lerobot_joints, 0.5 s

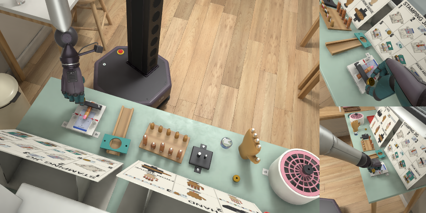R joints 3 66 32 94 32 -6 -78, 550 262 54, 0 1 -100, 64 76 1, 14, tips 17 27 124, 15 66 125, 6 45 69, -10 42 62, -21 41 56. Torso joints 747. Base. Camera 848 812 942, -45 -30 -84, -64 76 7
{"j1.pos": 3.0, "j2.pos": 66.5, "j3.pos": 32.0, "j4.pos": 93.8, "j5.pos": 31.6, "j6.pos": -5.8, "j7.pos": -78.4, "grip.pos": 14, "thumb_x.pos": 17.1, "thumb_y.pos": 26.5, "thumb_z.pos": 123.8, "index_x.pos": 15.0, "index_y.pos": 65.6, "index_z.pos": 124.9, "middle_x.pos": 6.5, "middle_y.pos": 44.7, "middle_z.pos": 69.2, "ring_x.pos": -9.6, "ring_y.pos": 42.1, "ring_z.pos": 61.7, "little_x.pos": -21.4, "little_y.pos": 40.8, "little_z.pos": 55.6, "t1.pos": 747.2, "forward.pos": 0.0, "left.pos": 0.0, "turn_left.pos": 0.0}

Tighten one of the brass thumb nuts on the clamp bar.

{"j1.pos": 2.9, "j2.pos": 66.5, "j3.pos": 32.0, "j4.pos": 93.8, "j5.pos": 31.6, "j6.pos": -5.8, "j7.pos": -78.4, "grip.pos": 5, "thumb_x.pos": -0.2, "thumb_y.pos": 33.5, "thumb_z.pos": 124.0, "index_x.pos": 30.9, "index_y.pos": 59.3, "index_z.pos": 125.1, "middle_x.pos": 6.4, "middle_y.pos": 44.7, "middle_z.pos": 69.2, "ring_x.pos": -9.7, "ring_y.pos": 42.1, "ring_z.pos": 61.0, "little_x.pos": -21.2, "little_y.pos": 40.8, "little_z.pos": 55.7, "t1.pos": 747.2, "forward.pos": 0.0, "left.pos": 0.0, "turn_left.pos": 0.0}
